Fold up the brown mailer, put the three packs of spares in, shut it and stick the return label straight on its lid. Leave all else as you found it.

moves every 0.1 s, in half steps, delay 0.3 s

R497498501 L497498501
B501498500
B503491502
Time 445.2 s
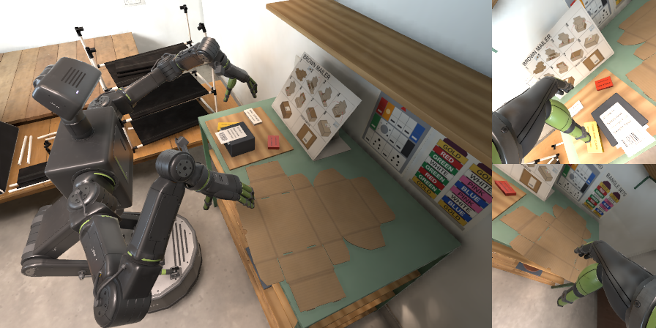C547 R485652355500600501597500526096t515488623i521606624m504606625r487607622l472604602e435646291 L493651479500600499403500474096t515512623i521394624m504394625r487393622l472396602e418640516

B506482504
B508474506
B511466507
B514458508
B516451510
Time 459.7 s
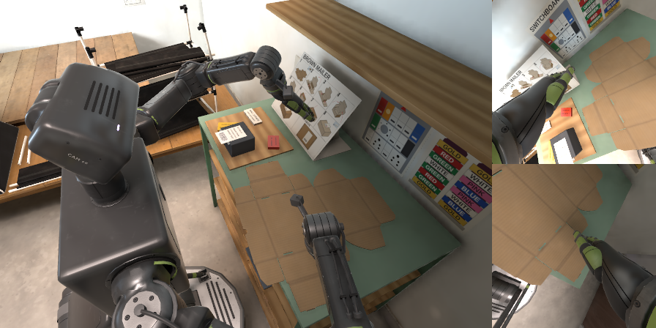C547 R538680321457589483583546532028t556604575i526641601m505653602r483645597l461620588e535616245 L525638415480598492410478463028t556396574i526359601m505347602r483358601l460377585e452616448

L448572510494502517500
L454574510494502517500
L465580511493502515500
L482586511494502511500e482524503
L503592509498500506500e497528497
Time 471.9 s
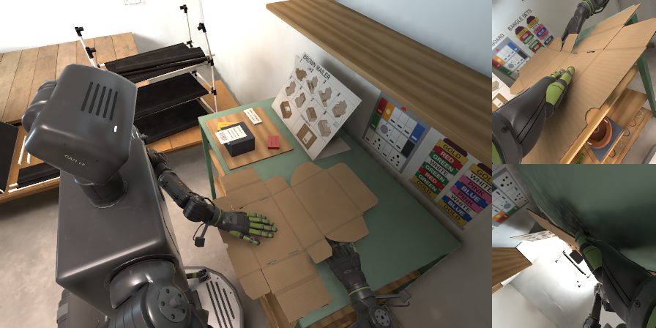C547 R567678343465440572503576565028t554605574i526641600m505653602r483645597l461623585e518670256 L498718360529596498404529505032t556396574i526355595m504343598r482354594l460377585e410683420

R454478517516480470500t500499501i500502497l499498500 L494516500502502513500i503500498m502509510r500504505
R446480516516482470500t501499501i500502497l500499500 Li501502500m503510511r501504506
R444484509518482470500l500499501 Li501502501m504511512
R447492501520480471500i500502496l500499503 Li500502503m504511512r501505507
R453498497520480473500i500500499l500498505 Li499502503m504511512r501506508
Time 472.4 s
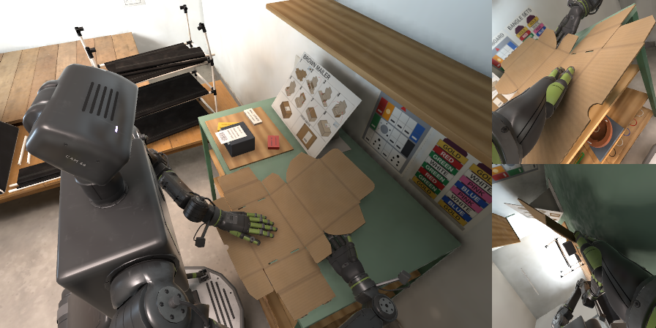C547 R559674345440444558510566574029t554604575i527642599m505653602r483645597l459625580e520669261 L498718360528596499404528505033t556396574i528354592m503343597r482353593l460377585e410683420

R460502493519478475500t499500500i500503496l500497505 Li499502504m504511512r501504505
R465506491519478475500i500501498l500496506 Li498502504m504512512r501506507
R466508489518478472500t500501499i500503496l500495507 Lm504512513
R468510487518478472500t500501499i500501498l500494507 Li498502504r501506507
R471510486518478472500i500503496l499496505e511488512 Lr501506507
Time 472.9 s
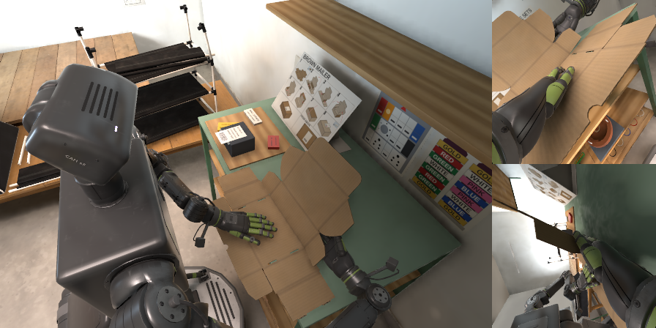C547 R547673343419456538513550586029t556603575i526641600m505653602r483645597l460627579e520670263 L498718360528596499404528505031t556396574i529356593m504344598r482353595l460377585e410684420

R471512486515478473500l499496505e513486506 Lm504513513r500507507
R472512484513480473500t501499500i500503495l499495505 Li498503504m504514514
R472514482514482471500i500503495l498497504 Li498503504m504514514r500507507
R472516482515482469500t500499500i500503495r499499501l498497504 Li498503504m504514514
R472518484515484469500i500503495l498496504 Li498503504m504514514r500507507
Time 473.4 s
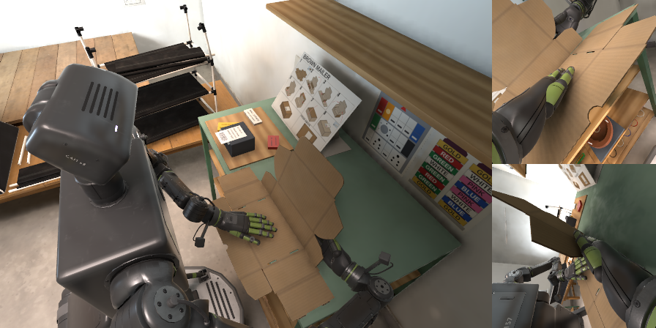C547 R541677339404477518509532594028t555604574i527642599m505653602r483645597l460625583e523668267 L498718360529596499404529505031t556396574i528355595m504345599r483354596l460377585e410684420

R472520484512486470500t500501500i500503495m499501499l499497504 Lr500507508
R472522484513488468500t499501500i500503494r499499502l499497503 Li498502503m504515514
R472526484513490468500t500501500i500504493m499501499 Li498502502m504515514
R472528484515490469500i500504492m500499501r499498503l499496504 Li498503503r500506507
R473530485515490469500l499497503 Li499502502r500506506
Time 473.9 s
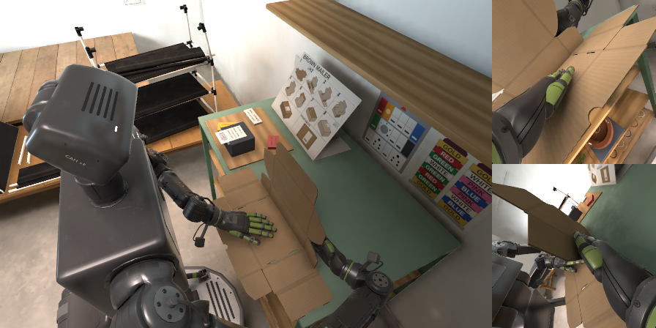C547 R534682335400508504505515599031t556604574i527644597m505655600r483646596l460623585e522668263 L498717360529596499405529505030t556396574i527356597m504346601r483355598l460377585e410684420

R475530485513488468500t501499500i500501497m500498501r499496504 Li499502502m504515514r500505505
R475532487509490467500t501499501i500500499r499495505 Li499503503r500505505
R475532487506490468500t500499501i500499501m499496503r499496504l498497502 Lr500506506
R477532486506490468500t499500501i500498502m499497503r499497503e489498471 Lm504515515
R479534487507490466500m499498502r498496504l498498502
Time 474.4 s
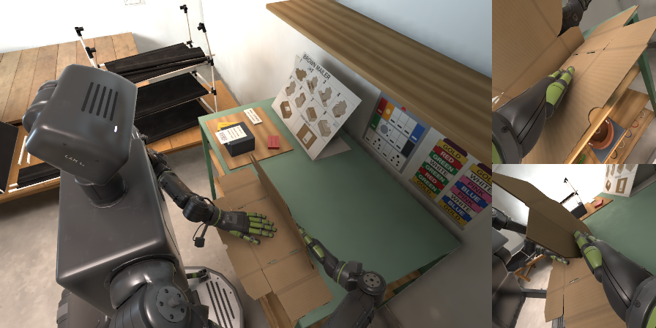C547 R530689332408539502501497600032t556604574i527646594m505656598r483647596l460622586e519669256 L498717360530595499405530505030t556396574i527356597m504346601r483356598l460377585e410684420

R484532491507492466500i500501498m500499501l500497503e484506478 Lr500505505
R489532490507492466500i500501498m500499502e483510482
R491532491508490465500i500499500m500499502r500497504l500499501 Lm503514513
R491530491502490473500i500501498m500497504r500496504l500501500 Lr499504505
R492522493498494487500m501498503r500497504l500501499
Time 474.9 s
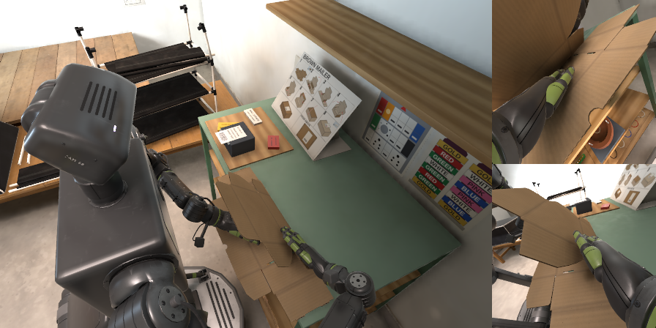C547 R526696330425566503493488599029t556604575i526642599m504654600r482645597l459621587e516670250 L498717360530596499405530505030t556396574i526357597m505346602r483356598l460377585e410683420

R491516495l501502498 Lm503515514
Ri501500499 Li500502502r499504504
Ri501499500m501496505r500496504
Ri501499499m501496506
Ri500498500m501495506r500496505
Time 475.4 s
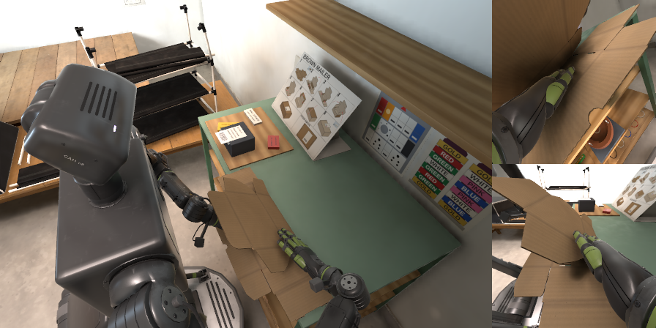C547 R526699329437577506489483598031t556604575i527645595m504656599r482646597l460621587e514671247 L498717360530596499405530505030t556396574i526357597m505346602r483355598l460377585e410683420

Ri500500499r500496505 Lm503516514
Ri500500498m500494507r500495505 Lr499504504
Ri500499498r500497504
Ri500499499r500495505 Li500502503
Ri500498501m501492509 Lm503516515r499504503
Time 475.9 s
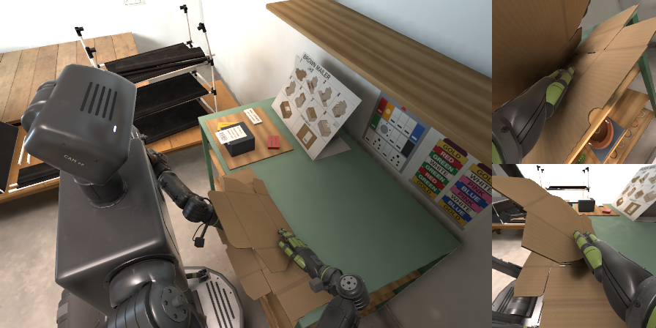C547 R526699329437577506489483598032t556604575i527645594m504656599r482646596l460622586e514671247 L498717360530596499405530505029t556396574i526357597m505346601r482356598l460377585e410683420

Ri500498503r499496504
Ri500499503m501491510r500494506 Li501502502
Ri500499504 Lr499505505
Li501501501r499504505
Li500502502
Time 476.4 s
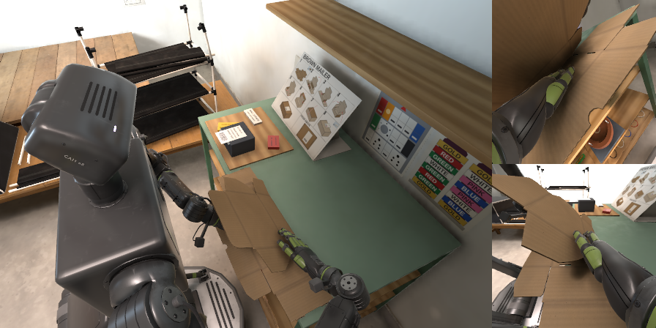C547 R527699329437577506489483598031t556604575i527644593m504656599r482646596l460622586e514671247 L498717360529596499405529505030t556396574i526356597m505346601r482356597l460377585e410683420

R491512495491494501500m500491509r500494506 Lm503517516
Ri500498503m500491510
Rm501490510r500494506
R494508494489496509500i499498503m501490510r500494507 Lr499504504
R497496495484500524500m501490510
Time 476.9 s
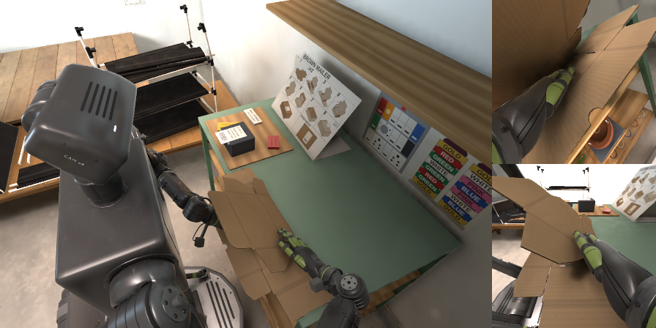C547 R527699329437577506489483598031t556604575i527644595m504655600r482644597l460622586e514671247 L498717360529596499405529505030t556396574i527357597m505346601r482356598l460377585e410683420

R503486497480504534500m501490510 Lm502517516
R509480497481504538500r500495505 Lr499504505
R514476496481506538500i501501499 Lm502518516
R518474496480506535500m499496504
R524474497480506535500i501501498r500499501 Lr499503504
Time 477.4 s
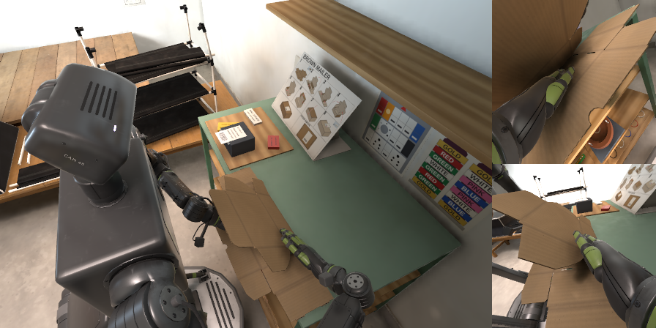C547 R527696329424565503494488599027t556604575i526643598m505650605r483643600l460622585e516670250 L498717360529596499405529505030t556396574i527357597m505346601r482356598l460377585e410683420

R530472499482508536500
R537472496482510534500i500500499m499499501 Lr499503503
R549476487482514530500m499500500r500504496 Li501502502
R560482478481518525500i500499500m499501499 Lr500503504
R572486467484522518500m500502499r500504496 Lr499502502
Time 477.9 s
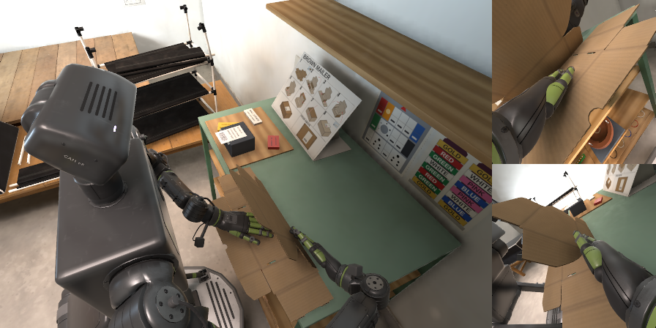C547 R533687328407537501502503600025t556604575i527642599m505646609r483640602l460622585e520668256 L498717360530596499405530505029t556396574i527357597m504346602r482355598l460377585e410683420

R570492449486522504500i500503496m500506494 L495512503
R556498428489518484500m500506494 L499490504r500502501
R541504415491516470500e493472426 L503468505i500501502
R533506412492516466500 L499454502i499499499r500500499
R523506432492512472500 L497460501m500511509r500498498e530494510
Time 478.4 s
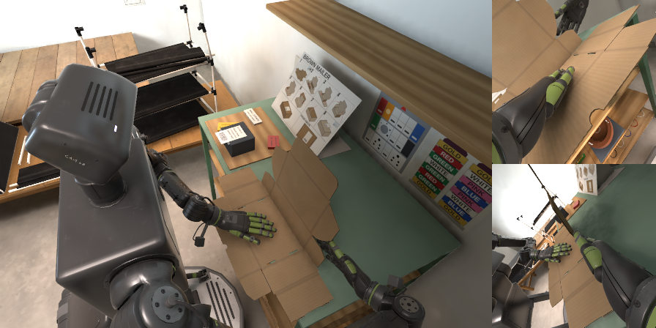C547 R549683319404525514519519596026t556604575i526639602m504650606r483645598l460623585e525662258 L498716360528596499404528505028t556396574i527358598m505348603r482356599l460377585e410683420

R509500467 L497478501i500499498m499497498r500498498
Li500499499m498487489
Lm498484486
Lm499489489
L498498499
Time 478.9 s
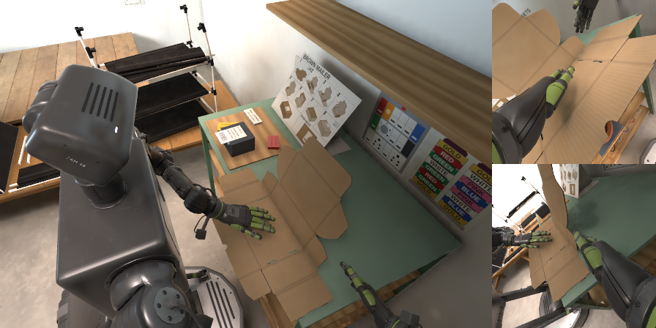C547 R556685304414546521532518593028t556604575i526640601m504654602r483645598l460623585e523657242 L498709361523597499403523506024t556396574i527357597m506358613r482356598l460377585e416682422

B499501500
B491504500
R497498501 B478509499
B466514499
B462516499
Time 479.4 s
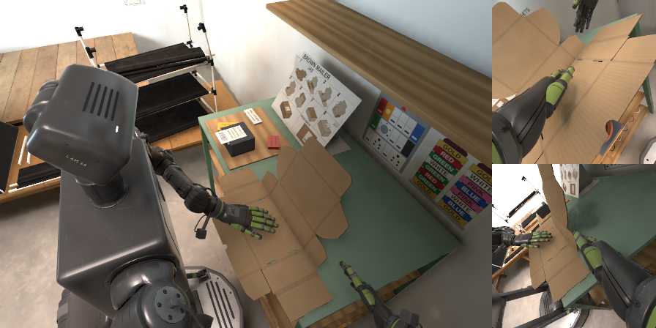C547 R556685304413545521532518593028t556604575i526640601m504654602r483645598l460623585e523657243 L498709361522597499403522506029t556396574i527357597m505347602r482356598l460377585e416682422

B469514499
B484507499
hold
hold
hold
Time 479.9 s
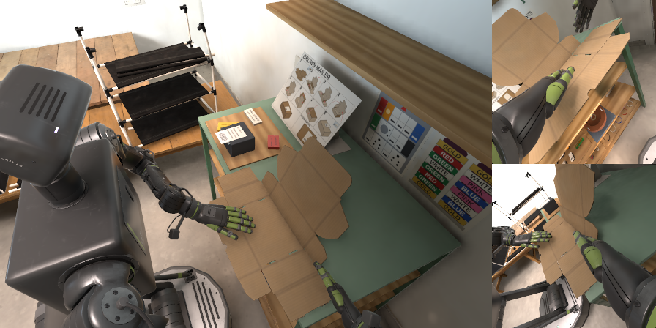C547 R536684303414546521533518593028t556604575i526640601m504654602r483645598l460623585e505657242 L478708360523597499403523506029t556396574i527357597m505347602r482356598l460377585e399682422

hold
hold
hold
hold
hold
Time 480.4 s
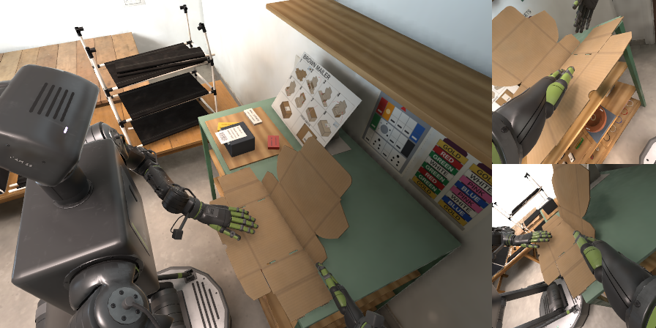C547 R539685303413545521532518593028t556604575i526640601m504654602r483645598l460623585e505657242 L481709360523597499403523506029t556396574i527357597m505347602r482356598l460377585e399682422

hold
R517502506501498485500 L503492511503514505500
R537508510504494470500 L507484523505530510500
R548510514504492463500 L513480532504536512500
R548510514503492465500 L515480530504536514500
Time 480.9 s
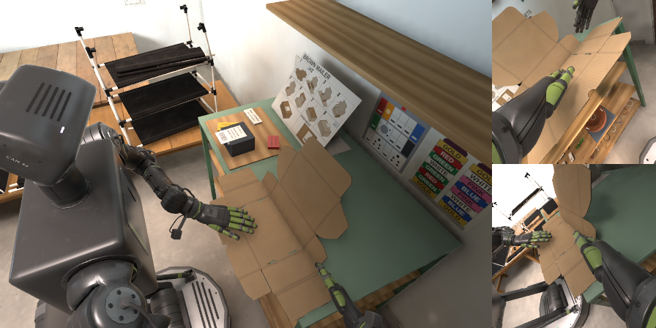C547 R540686303415549521533517593028t556604575i526640601m504654602r483645598l460623585e505656243 L481708361521598499403521510029t556396574i527357597m505347602r482356598l460377585e400681424

R548510514504494463500 L518478529504536514500
R549510512504494463500 L518478527504534512500
R549510512504494463500 L521478526504534512500
R551510513504492463500 L526480523505536510500
R553510513506492464500 L534480520506536508500
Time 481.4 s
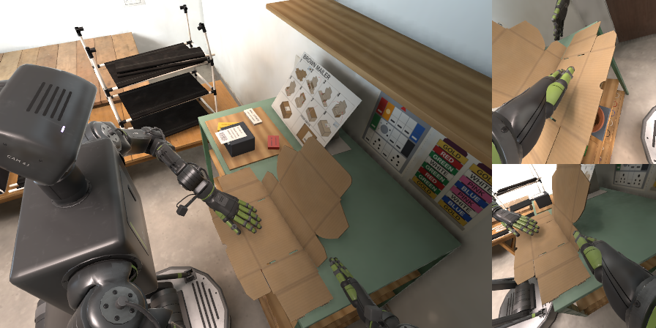C547 R553690307432571519531504595028t556604575i526640601m504654602r483645598l460623585e510654249 L485704368510599498409510539029t556396574i527357597m505347602r482356598l460377585e408669436

R551508513504494468500 L539478515506536506500
R532504506501496479500 L548476508506536500500
L556478502508536494500
R498498499501500498500 L559478499507536492500
L562476497507536492500
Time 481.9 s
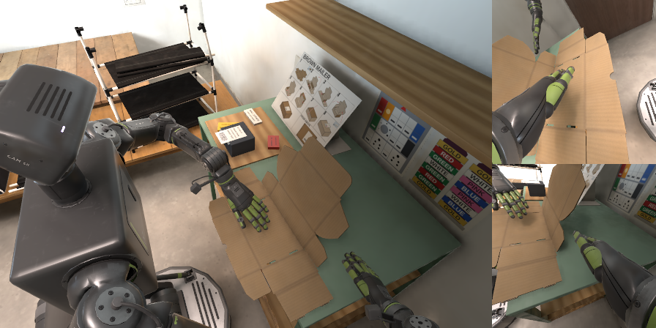C547 R568694310456588519524491597028t556604575i526640601m504654602r483645598l460623585e515650259 L495698374503600502428500570029t556396574i527357597m505347602r482356598l460377585e423657442

L565476496507536492500
L561478495506534494500
L537486497506522496500
hold
hold
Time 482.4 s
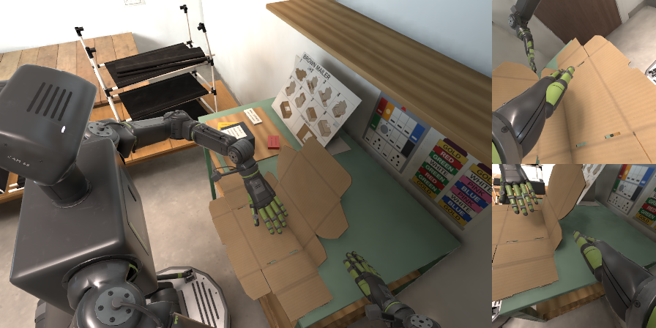C547 R569694310457588519524491597028t556604575i526640601m504654602r483645598l460623585e515650259 L511693374510599506452499588029t556396574i527357597m505347602r482356598l460377585e436653438

hold
hold
hold
L497500501
L497500503
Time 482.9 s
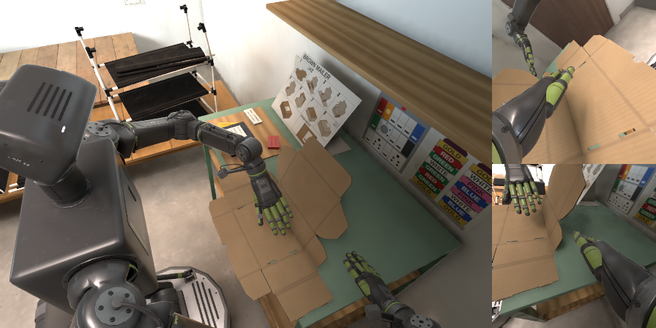C547 R569694310457588519524491597028t556604575i526640601m504654602r483645598l460623585e515650259 L514692374512599508458498591029t556396574i527357597m505347602r482356598l460377585e440652436

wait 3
Lt503502501i500501502
Lt518519511i498509510m500506506r501502502l500500501
Lt521547530i496522520m499517515r502510510l502503504
Lt501575543i495532523m499533520r504523518l506509510
Lt458590540i497523515m499532515r504528519l510515514
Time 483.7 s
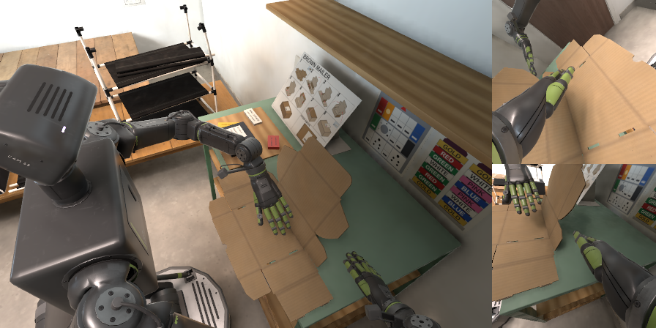C547 R569694310457588519524491597028t556604575i526640601m504654602r483645598l460623585e515650259 L514692374512599508458498591030t557397575i527357598m505347602r482356598l460377585e440652436

Lt445572522i498517508m500525508l510515513
Lt454542505m500514503r502516506
Lt478519497m500509502r501509503l502504503
Lt490508498l501501501
Lm500502500r500502501
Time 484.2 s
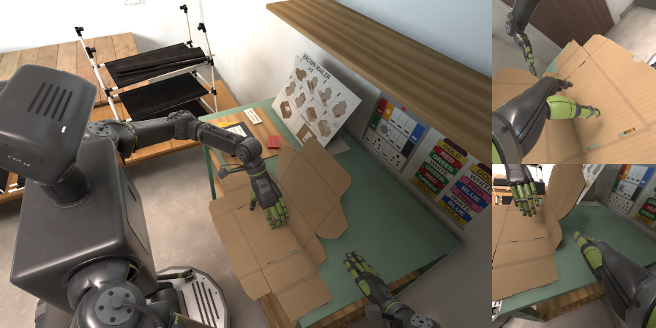C547 R569694310457588519524491597028t556604575i526640601m504654602r483645598l460623585e515650259 L514692374512599508458498591096t531500626i521392623m504387624r487385619l470392600e440652436

hold
Lt499500500
Ri500499500m500499501
Rt500495506i501497503m500474519r500492508l500499501
Rt496488513i502484513m501419519r503445524l502480514
Rt488482517i503481514m501392480r506402500l511436514
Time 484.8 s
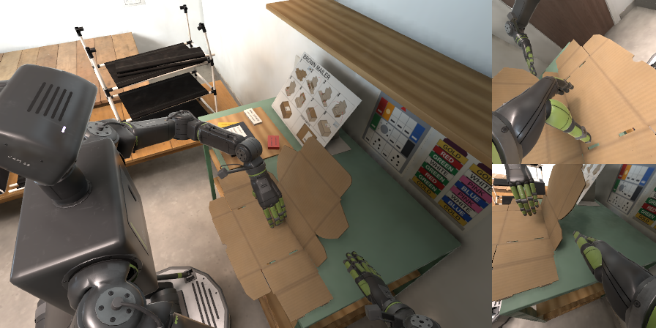C547 R569694310457588519524491597028t556604575i526640601m504653602r483645598l460623585e515650259 L514692374512599508458498591096t515512623i521394624m504394625r488393622l472396602e440652436

Rt478480513i502478513m501419442r507407457l517418481
Rt482487508i501487506m501466448r508449442l513440457
Rt489494501r503490461l509478456
Rt497497501i500496501m500500493r499499488l503499480
Rt500499499i500503498m500501495r499501494l501501493
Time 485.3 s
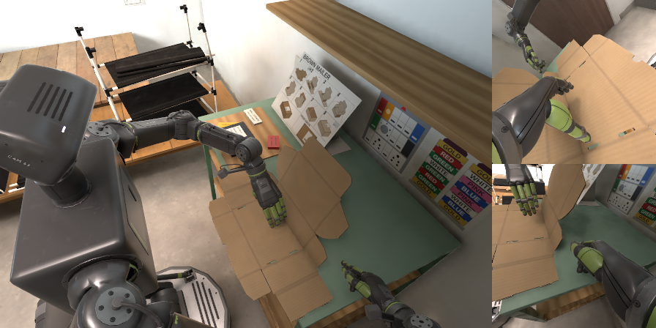C547 R569694310457588519524491597000t543587592i529616620m505543592r488548601l469559599e515650259 L514692374512599508458498591096t515512623i521394624m504393625r488393622l472396602e440652436

R491508508500498500500i501504497 L503518503499500502500
R482528522500490500500t500499500i501505497m500501498 L513554506496500505500
R475544532500484500500i501504497r500500499 L513568506496500505500
R473548535500484500500t500499500i500504497 L507554504
R465532530498486499500i500504497 L499528502500500500500
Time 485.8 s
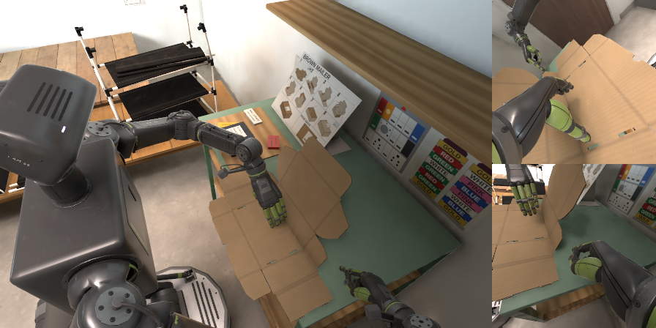C547 R568694310457588519523491597000t533579595i528606624m506540565r490538560l478538555e514650259 L515693374511599508458498591096t515512623i521394624m504393625r487393622l472396602e440652435

R453502522499490497500i500504497
R445480513499496496500i501504497e468528432 L496516501
R439470505501502492500i501504497e463522414
R438470509503504484500i501504497 Li500501501m500501502
R440472522508502475500i501505497 Lm500500502
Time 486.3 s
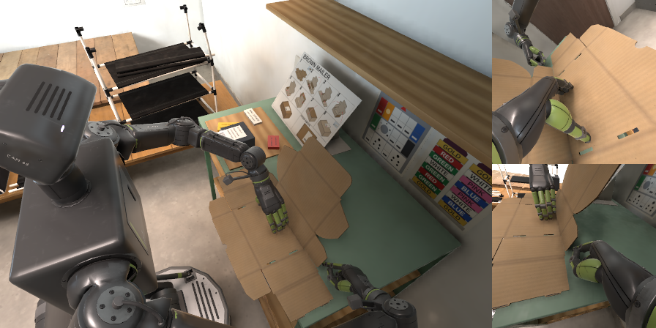C547 R560703318455589512511492599000t533578595i528606624m506540564r490538559l478538554e513655263 L517703375511599504458501591096t515512623i521394624m504393624r487393622l472396602e440657433

R443480538512500470500i501505496
R451488551513500466500i502506495 Lm500499502
R463494553514500465500
R476498547513498462500i502506496 Li500499500
R489502540509498461500
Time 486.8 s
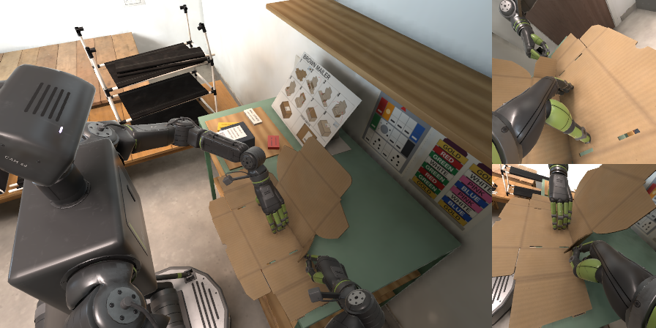C547 R545697323472595516510486598000t533578595i528606624m506540564r490538559l478538554e502661243 L517703375511599504458501591096t515513623i521395624m504394625r487393622l472396602e440657433

R494504536504498461500i501506497 Lt501499501
R499506534502500461500i501506497
R503508535501500460500i500501500 Lm499498502
R503506528499500470500 Lm499498501
R502502513501500485500i500497502
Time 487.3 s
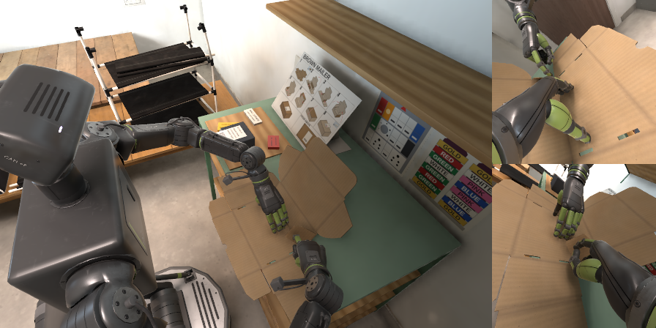C547 R540697335505597525503475597000t533578595i529611619m506540564r490538559l478538554e497665239 L517703375511599503458502591096t515513623i521395625m504394625r487393622l472396602e440657433

Ri500498502
hold
Ri499498501
Ri499499501
Ri499499501
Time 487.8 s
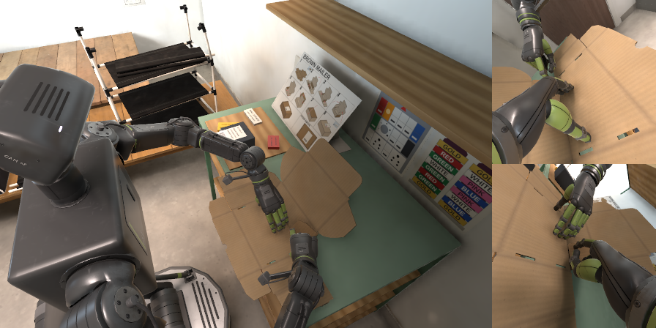C547 R541698340526593526497474597000t533578595i530612620m506540564r490538559l478538554e495668240 L517703375511599503458502591096t515512623i521395625m504394626r487393622l472396602e440657433

R503502499i499498501 Lt500499500
hold
hold
hold
Lm499498500
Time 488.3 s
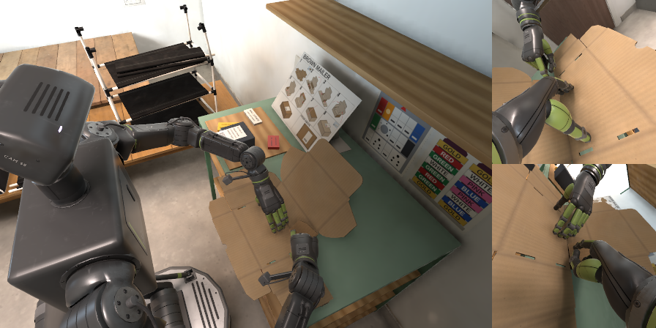C547 R542699340526593526497474597000t533578595i529610621m506540564r490538559l478538554e495668240 L517703375511599503458502591096t515512623i521395625m504394625r487393622l472396602e440657433

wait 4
Lm500498501
R492486491499504504500 Lt500499500i500498499
R474456470499514510500i499500501
R455436451499518515500 Lt500498500
R442438445505516516500i500501500 Li501497499
R432462446511512516500 Lt500497501i501496499m499498502
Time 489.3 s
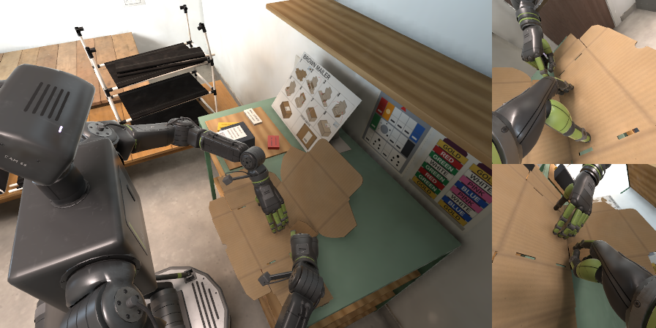C547 R541698339525594525499474597000t533578595i529609621m506540564r490538559l478538554e495667240 L517703375511599503458502591096t515512623i521395625m504394625r487393622l472396602e440657433

R420502450519508513500 Lt500496501
R408530455524506510500
R403542455525506508500 Lt501498500i500501500
R403544457525506508500
R401544463525506508500 Lt501499500
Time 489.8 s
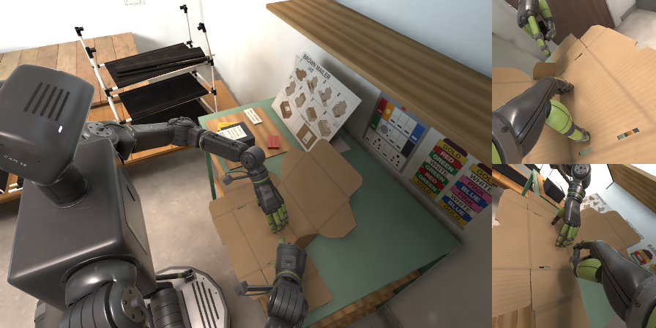C547 R522688325515594532515466593000t533578595i528610622m506540564r490538559l478538554e481656216 L517703375511599503458502591096t515509623i522393624m504394626r487393622l472396602e440657433

R401544469525510508500 Lt501500500m500497500
R399546475524514510500
R399550479522516511500
R406558484521516513500 Lm500497500
R425572492519518513500
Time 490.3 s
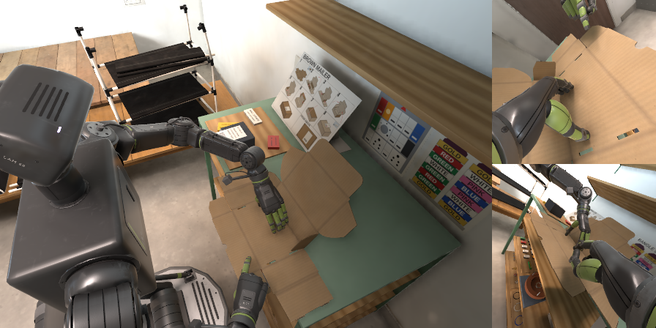C547 R498698316512586550523449583000t533578595i528610622m506540564r490538559l478538554e466646204 L517703375511599503458502591096t515508623i522394624m504394626r487393622l472396602e440657433

R458590507516518514500
R497586528513514513500
R544550551508506509500
R566504554497500501500
R553464530484494491500
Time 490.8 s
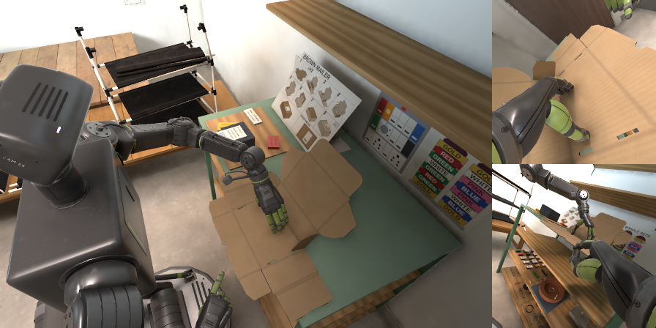C547 R478716313513576563542438566000t533578595i528610622m506540564r490538559l478538554e450655205 L517703375511599504458501591096t515508623i522394624m504394625r487393622l472396602e440657433

R528440505475490481500
R518434497470490475500i500501499
R518436502471494473500i500502499
R521440507472496472500
R527444509474496470500i500504498 Lm501497500
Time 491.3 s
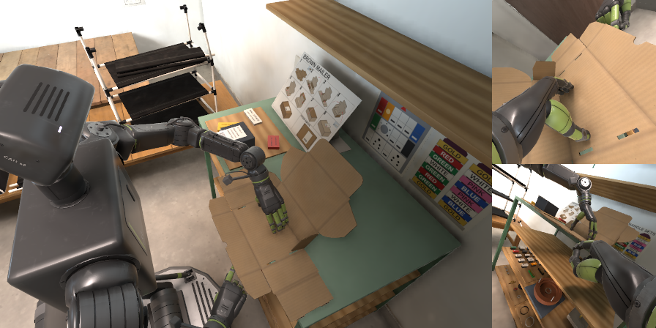C547 R488715322516581557537442573000t533578595i528607623m506540564r490538559l478538554e445665211 L517703375511599504458501591096t516509623i522394624m504394625r487393622l472396602e440657433

R536444512477498469500i500504498
R547446516478496472500i500505498
R558450521478492478500i500505498 Li499501501
R558460523482492485500i500505498
R537476514e543520523 Li500501500m502498501
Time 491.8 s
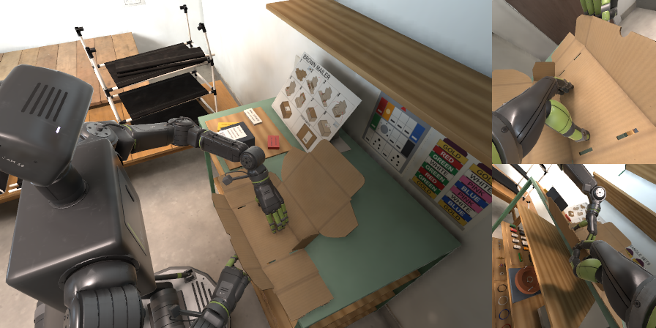C547 R494702322535585539521452585000t533578595i529607622m506540564r490538559l478538554e436672218 L517702375511599504457501591096t515508623i522394624m503394625r487393622l472396602e440657433

Ri498509497e509508509
Lt501500500m503500501
Ri497507497
Ri496507497 Lm504501501
hold
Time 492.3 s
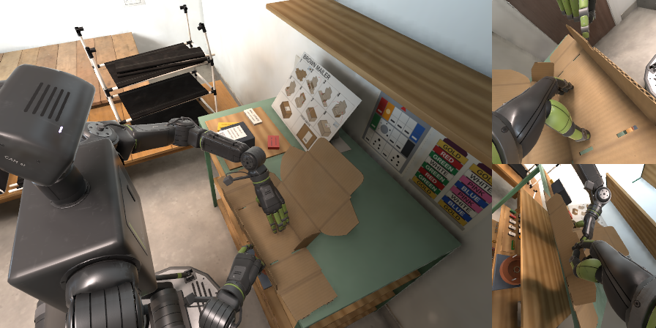C547 R504694326543585530511461592000t533578595i531607622m506540564r490538559l478538554e448678224 L517703375511599504457501590096t516508623i521395624m502392625r487393622l472396602e440657433

Ri496505498 Lm504502501
hold
Ri496504499 Lm504503501
hold
Lm505503502
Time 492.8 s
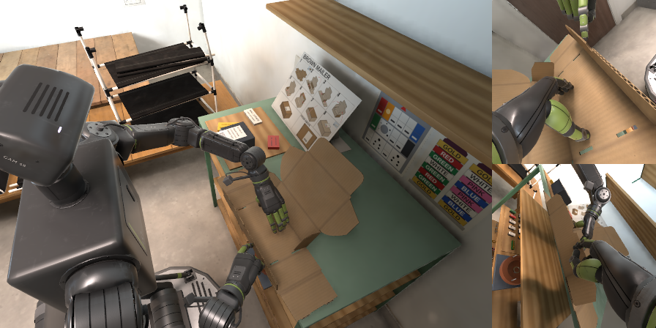C547 R504694326543585531511461591000t533578595i529610621m506540564r490538559l478538554e448678224 L517703375511599505457501590096t516508623i521395624m503391625r487393622l472396602e440657433

R518496510490498499500 Lm505504502
R542492520478496497500
R555492525471494499500
R555496525467490504500i499502500 Lm505505501
R551504523468488506500i499501500
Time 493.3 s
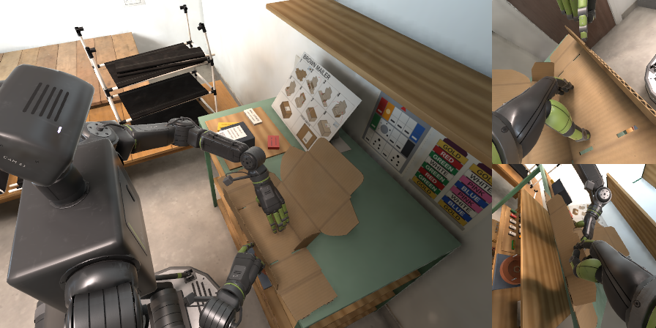C547 R505694326543585529510464593000t533578595i527611621m506540564r490538559l478538554e450679225 L517703375511599505457501590096t516508623i521395624m503392625r487393622l472396602e440657433

R547514522470488507500
R533514515479492506500i500502499 Lt499499500m505506502
Ri499502499
R509512503495502503500i499501500
Ri499500500
